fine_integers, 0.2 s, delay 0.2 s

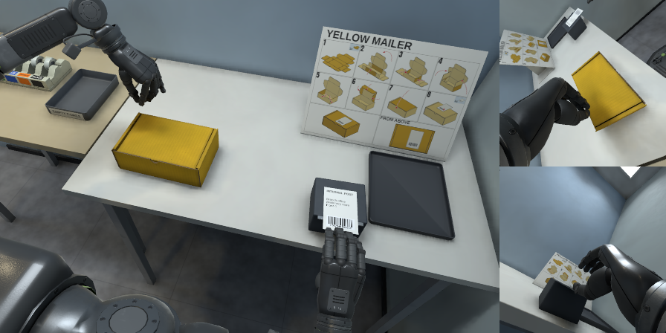R 342 -441 107, 96 9 -27, 26 2 96, 32, tips 15 23 124, 21 70 126, 4 70 126, -12 71 121, -27 73 109. L 580 72 162, 3 14 -99, 1 99 14, 0, tips 15 -39 125, 21 -51 126, 4 -52 126, -12 -52 122, -28 -89 109. Base. Camera -1 -347 712, 62 14 -77, 25 -97 3
34157,-44077,10700,13517,14820,11306,3152,1488,2342,12431,2073,7002,12565,424,6987,12560,-1216,7105,12131,-2724,7281,10911,58032,7230,16193,155,31036,2190,0,1499,-3873,12489,2111,-5140,12595,428,-5189,12578,-1237,-5240,12186,-2764,-8881,10933,0,0,0

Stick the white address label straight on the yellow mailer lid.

33880,-46957,8438,13552,14801,11266,3150,1496,2361,12496,2072,6996,12567,422,6980,12563,-1220,7136,12135,-2729,7262,10911,58036,7235,16193,164,31037,2185,35,1690,-5548,11897,2022,-4243,12198,428,-4644,12361,-1242,-5171,12176,-2751,-9012,10886,1,3,3
